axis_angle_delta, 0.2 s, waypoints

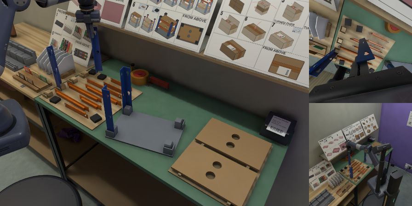R 585 232 310, 0 -1 -100, 89 -46 0, 3. Base. Camera 207 -949 817, 43 66 -62, 84 -54 2

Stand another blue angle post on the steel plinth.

position: 0.5 -1.3 0.0; rotation: -0.02 0.01 -1.00 5.1; gripper: 0.0
base: 0.0 0.0 0.0
